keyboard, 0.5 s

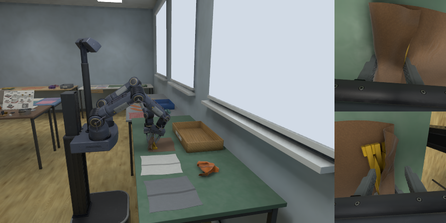R -116 625 1509, -44 90 7, -89 -42 -17, 55. L -136 672 1608, 8 99 -14, 98 -5 19, 48. Base. Camera 688, 0 25 97, 100 0 0

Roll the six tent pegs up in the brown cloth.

R> f1 i3 l16 z32 L> x5
